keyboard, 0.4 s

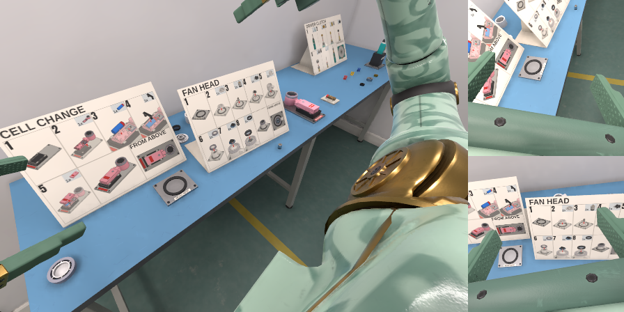R 54 78 494, -56 54 62, 70 -9 71, 110. L -235 219 152, 39 45 80, 73 38 -57, 110. Base. Head -48 44. Camera 584, 0 69 72, 100 0 0

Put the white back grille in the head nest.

R> a48 f31 s2 k4 q11 l4
